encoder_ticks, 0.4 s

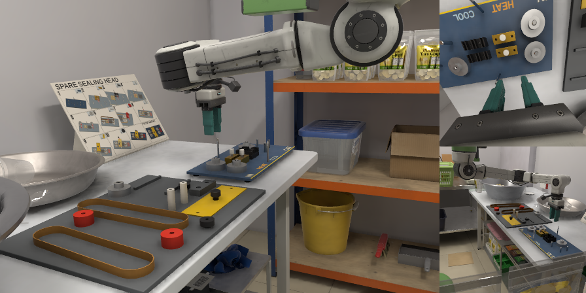R joints -9 81 83 77 -80 -95 -67, 805 -289 115, 0 0 -100, -1 100 0, 36. Torso joints 317. Base. Camera 206 779 348, 46 -86 -23, -88 -47 -4
1941,2974,2990,2924,1140,970,1283,36,317,0,0,2048

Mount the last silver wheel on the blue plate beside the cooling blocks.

1775,2973,3001,2979,1133,968,1393,36,316,0,0,2048
